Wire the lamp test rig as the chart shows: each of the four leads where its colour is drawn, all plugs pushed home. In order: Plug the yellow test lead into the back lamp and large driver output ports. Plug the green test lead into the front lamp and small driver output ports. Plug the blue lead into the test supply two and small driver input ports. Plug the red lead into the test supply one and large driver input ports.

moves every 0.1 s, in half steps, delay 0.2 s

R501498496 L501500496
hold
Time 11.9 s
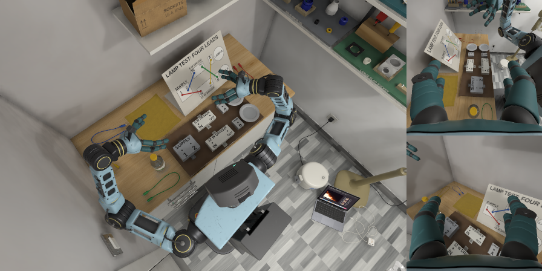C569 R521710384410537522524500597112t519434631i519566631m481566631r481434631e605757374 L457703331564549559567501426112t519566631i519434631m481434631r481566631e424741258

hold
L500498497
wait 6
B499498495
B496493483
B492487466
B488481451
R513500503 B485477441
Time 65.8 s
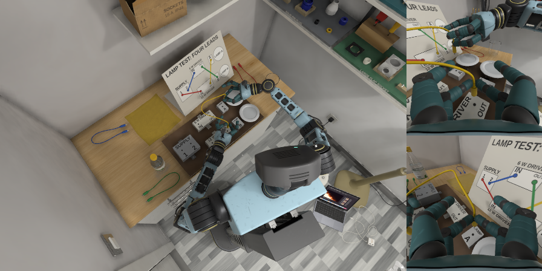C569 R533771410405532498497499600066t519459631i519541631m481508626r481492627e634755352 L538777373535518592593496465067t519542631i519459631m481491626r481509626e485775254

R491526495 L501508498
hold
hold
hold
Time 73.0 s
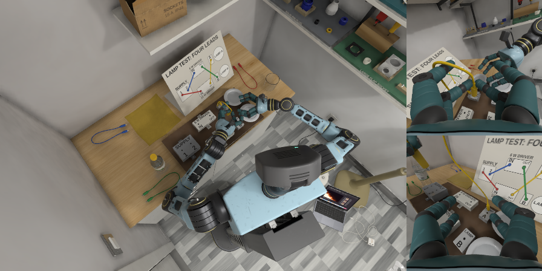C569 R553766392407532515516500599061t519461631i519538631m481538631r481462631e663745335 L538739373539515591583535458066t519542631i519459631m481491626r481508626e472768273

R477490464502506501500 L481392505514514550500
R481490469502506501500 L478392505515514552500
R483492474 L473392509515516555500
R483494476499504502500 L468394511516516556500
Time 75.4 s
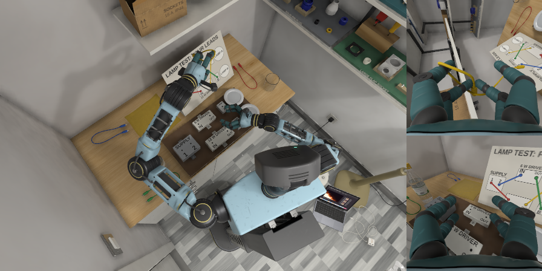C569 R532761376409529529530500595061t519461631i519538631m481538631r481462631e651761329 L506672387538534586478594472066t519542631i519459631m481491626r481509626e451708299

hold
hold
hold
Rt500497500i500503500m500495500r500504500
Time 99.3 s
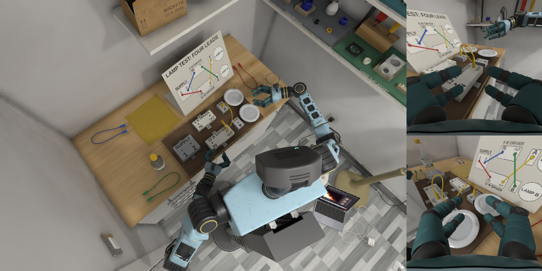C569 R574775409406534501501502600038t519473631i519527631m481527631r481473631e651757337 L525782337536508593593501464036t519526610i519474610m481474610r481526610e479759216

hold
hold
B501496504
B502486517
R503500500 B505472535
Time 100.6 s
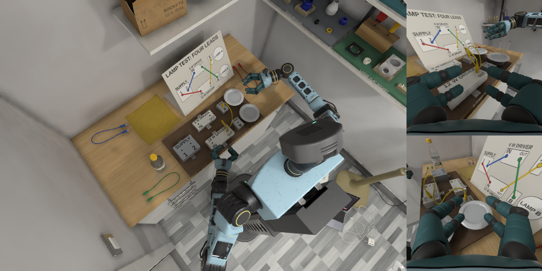C569 R563775428409534477476502597038t519473631i519527631m481527631r481473631e654756375 L532782344511508599599501488036t519526610i519474610m481474610r481526610e516758215

hold
hold
hold
hold
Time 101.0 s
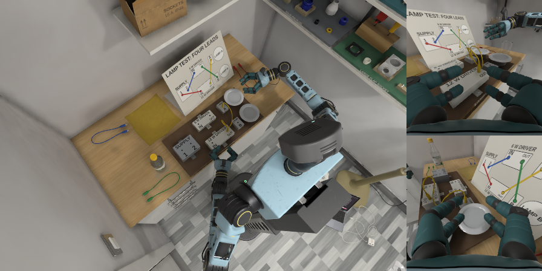C569 R560774427409534476475502597038t519473631i519527631m481527631r481473631e653756377 L531782343510508599599501490036t519526610i519474610m481474610r481526610e517757215

hold
hold
Rt500495500i500504500m500505500r500495500 L491496508502500504500t500496499i500503499m500504499r500496499
Rt500489500i500511500m500512500r500489500 L484494526503502512500
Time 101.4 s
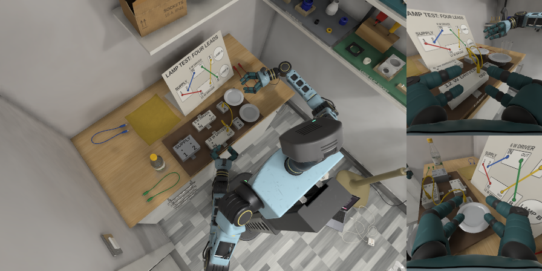C569 R561775428409534476475502597038t519473631i519527631m481527631r481473631e653756377 L531782343510508599599501490036t519526610i519474610m481474610r481526610e518758215

Rm500511500 L472486562501506531500i500503499
L462480590496508550500t500496499i500504499m500504499r500496499
L450472614492510568500t500498499i500504498m500503498r500497498
L445466625488508577500t500494497i500510495m500510495r500490495
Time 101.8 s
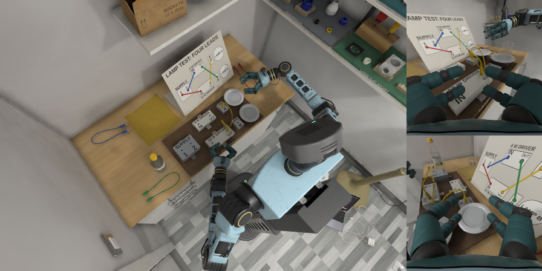C569 R561774427409534476475502597054t519464631i519535631m481535631r481466631e653756377 L529781348511508599599509489030t519522609i519476610m481477609r481523609e516761219

Rr500499500 L436460626484506584500t500498500i500503499m500503499r500497499
L430452621479502588500t500495498i500507497m500507497r500493497
L420446607476496591500t500502502i500497503m500497503r500503503
L410438594475492590500i500497502e430476633
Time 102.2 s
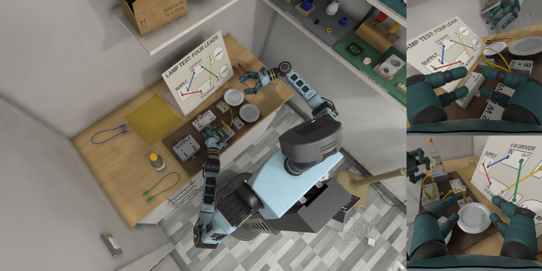C569 R561775428409534476475502597060t519462631i519538631m481538631r481463631e653756377 L521777367511516598588544483019t519518607i519483607m481483607r481517607e507769240

L396432573472488587500
L385428552469484580500m500497501
L376426524468480572500
L373426499470478560500m500499500r500501500
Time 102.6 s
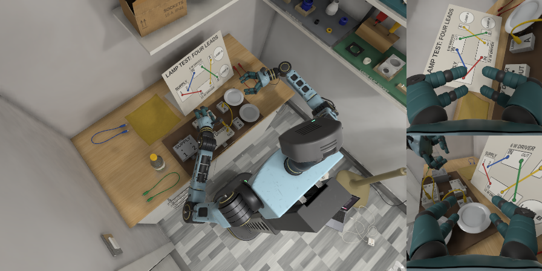C569 R561775428409534476475502597060t519462631i519538631m481538631r481462631e653756377 L504766388492534594547584474021t519519609i519482609m481482609r481518609e495767263

L372428478471478549500
L373430463472480539500
L375434449472480529500
L376436440473482522500
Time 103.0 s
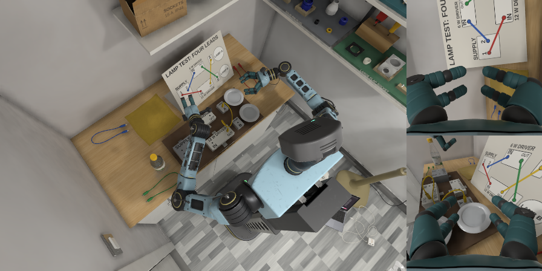C569 R561775428409534476475502597060t519462631i519538631m481538631r481462631e654756377 L481754391466542584516591461022t519519609i519481609m481480609r481519609e484757274

L379440434474484513500e453440478
L381440428475486509500
L382444424476488504500
L384446418476488501500
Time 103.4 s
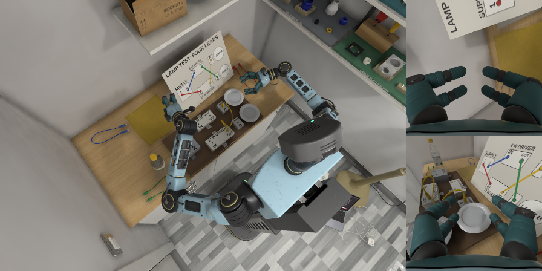C569 R561775427409534476475502597060t519462631i519538631m481538631r481462631e654756377 L458743381451549572507585448022t519519609i519481609m481480609r481519609e475747272

L386448415477490497500
L388450413479492494500
L390454410479494491500
L391458406479496488500
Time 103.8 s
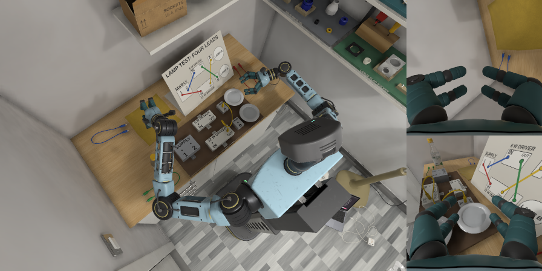C569 R561774427409534476475502597060t519462631i519538631m481538631r481462631e654756377 L437733367446558561510576436022t519519609i519481609m481480609r481519609e469737266

L393460403477496487500
L394464398478496485500
L398472394478496483500
L405484389479498478500
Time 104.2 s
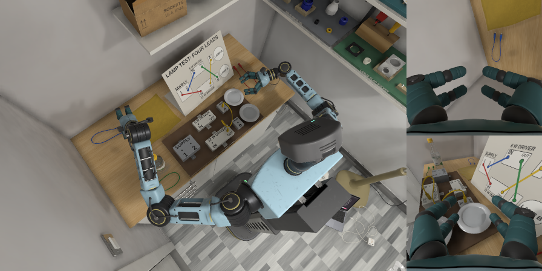C569 R561774427409534476475502597060t519462631i519538631m481538631r481462631e654756377 L417726351449569551517566427022t519519609i519481609m481480609r481519609e466728261

L416502380479498475500
L433522375480496474500
L463550379481492472500
L494576385480490474500
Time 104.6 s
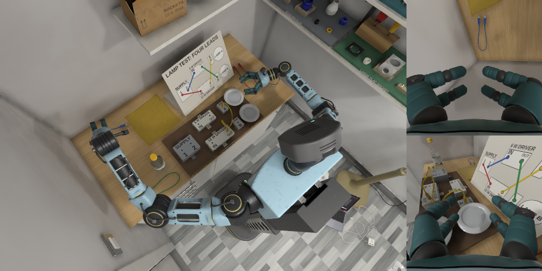C569 R561774427409534476475502597060t519462631i519538631m481538631r481462631e654756377 L399723331459581541525553419022t519519609i519481609m481480609r481519609e464720260

L523596401477488474500
L544606415477486477500e516524428
L563612430477486477500e520518424
L573616440479486478500
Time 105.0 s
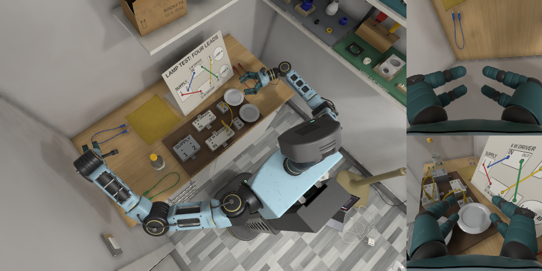C569 R561774427409534476475502597060t519462631i519538631m481538631r481462631e654756377 L396735311471591529537538415022t519519609i519481609m481480609r481519609e465720252

L581616449478486480500
L584616455479488481500
L588618460481488482500
L585618463482488484500
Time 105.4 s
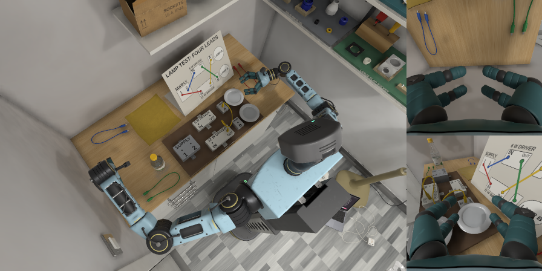C569 R561774427409534476475502597060t519462631i519538631m481538631r481462631e654756377 L407756299481597514548522415022t519519609i519481609m481480609r481519609e469723238

L580616467484488485500
L568608469486490486500
L551586477489492488500
L532558482493494492500
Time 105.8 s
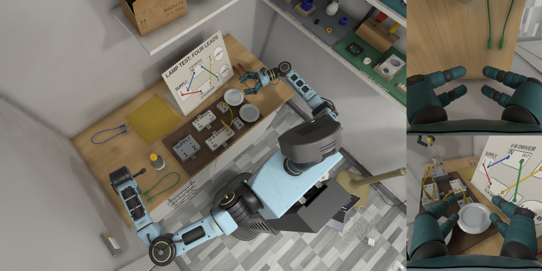C569 R561774427409534476475502597060t519462631i519538631m481538631r481462631e653756377 L422777292489599502556508417022t519519609i519481609m481480609r481519609e473721229

L517530491
hold
hold
hold
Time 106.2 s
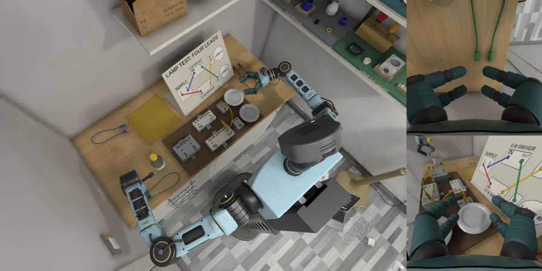C569 R561774427409534476475502597060t519462631i519538631m481538631r481462631e653756377 L429789289494600496559500419022t519519609i519481609m481480609r481519609e474722228

hold
hold
hold
L503498500
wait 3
L501506496
L498516493
L494532488
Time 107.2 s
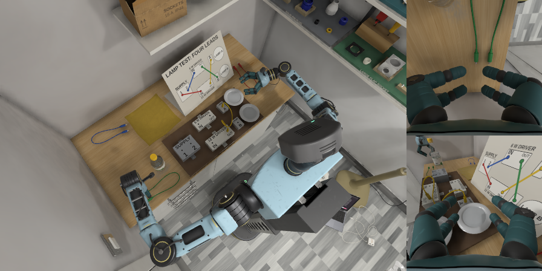C569 R561774427409534476475502597060t519462631i519538631m481538631r481462631e653756377 L429790289495600496559500420022t519519609i519481609m481480609r481519609e474722228

L491548485
L490562484499502502500
L490568484
L493568487
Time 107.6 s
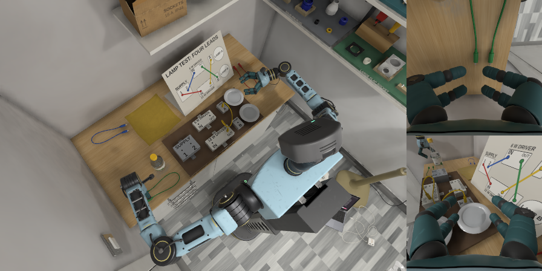C569 R561774427409534476475502597060t519462631i519538631m481538631r481462631e653756377 L428793288495600496559500420022t519519609i519481609m481480609r481519609e474724228

L496562489
L498550493
L501532496
L501516498
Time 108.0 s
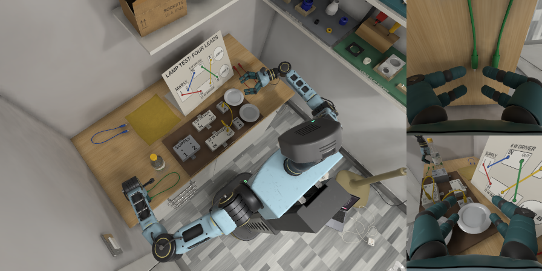C569 R561774427409534476475502597060t519462631i519538631m481538631r481462631e653756377 L426807285495600496559500419022t519519609i519481609m481480609r481519609e475729230

hold
hold
hold
L501504498
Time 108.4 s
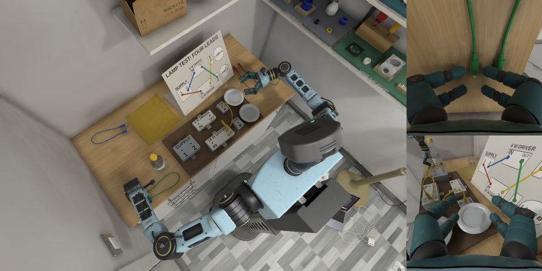C569 R561774427409534476475502597060t519462631i519538631m481538631r481462631e654756377 L426811285494600496559500419022t519519609i519481609m481480609r481519609e475732231

L501510498500498500500
L501516498
L501514498
L501512498
hold
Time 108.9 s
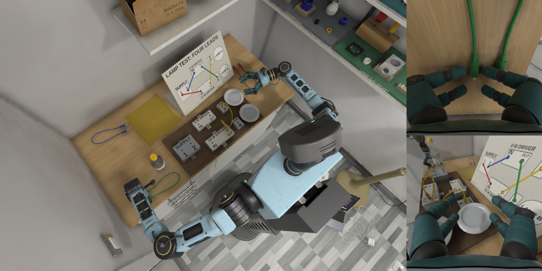C569 R561774427409534476475502597060t519462631i519538631m481538631r481462631e653756377 L426813285494600496559500419022t519519609i519481609m481480609r481519609e475733231

L503504500
hold
hold
Lt500496501i500504501m500505500r500495500
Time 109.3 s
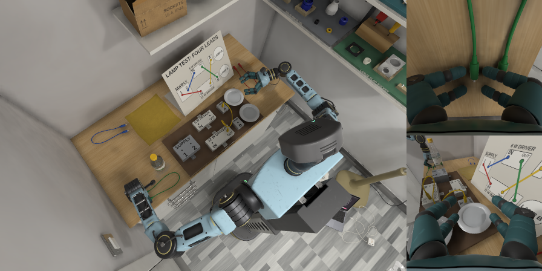C569 R561774427409534476475502597060t519462631i519538631m481538631r481462631e653756377 L426814284494600496559500420022t519519609i519481608m481480609r481519609e475734232

hold
Lt500496501i500504501m500505500r500495500
Lt500495501i500504501m500505500r500495500
Lt500495500i500505500m500505500r500495500
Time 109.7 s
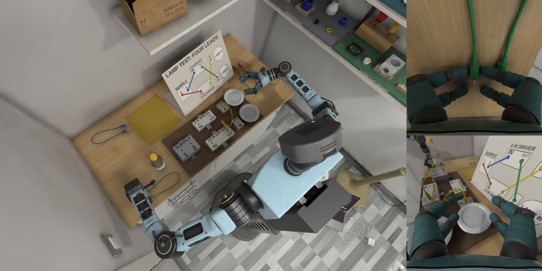C569 R561774427409534476475502597060t519462631i519538631m481538631r481462631e653756377 L426814285495600496559500420017t519516609i519483609m481483609r481517609e475734232

Lt500495500m500505500r500495500
Lt500501500i500499500m500505500r500495500
L501504498500500500500i500499500m500505500r500495500
Lm500505500r500495500
